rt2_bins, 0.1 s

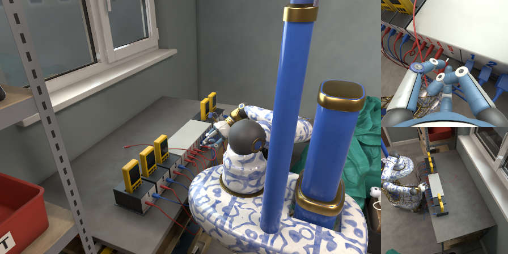R 342 -302 822, 58 57 -58, 12 -76 -64, 11, tips 0 -7 143, -18 -10 95, -5 12 146. Base. Camera -123 696 1501, 42 -78 -47, -89 -46 -4

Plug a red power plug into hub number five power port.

0 129 128 127 128 128 128 255 128 128 128 128 128 128 128 128 128 128 128 128
